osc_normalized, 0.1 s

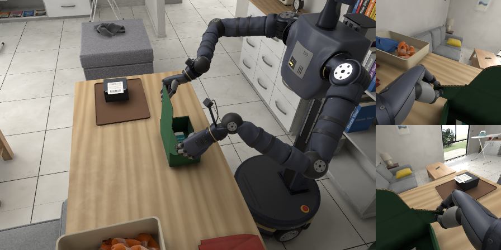R 674 -86 164, 46 54 -70, 76 -65 0, 0, tips 13 40 124, 17 50 125, 6 45 63, -10 42 56, -22 42 51. L 678 203 165, 43 -56 -71, -79 -61 0, 0, tips 13 -39 124, 17 -50 125, 6 -44 65, -10 -41 57, -21 -40 53. Base. Camera 837 919 927, -20 -72 -67, -97 24 3

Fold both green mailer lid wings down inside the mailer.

[-0.037, 0.046, 0.001, 0.001, -0.001, -0.050, 1.00, 0.000, 0.000, 0.000, 0.000, 0.000, 0.000, 0.000, 0.000, 0.000, 0.000, 0.000, 0.000, 0.000, 0.000, 0.000, -0.040, -0.033, -0.001, 0.001, -0.001, 0.076, 1.00, 0.000, 0.000, 0.000, 0.000, 0.000, 0.000, 0.000, -0.004, -0.007, -0.003, -0.006, -0.007, 0.000, 0.000, 0.000, 0.000, 0.000, 0.000]
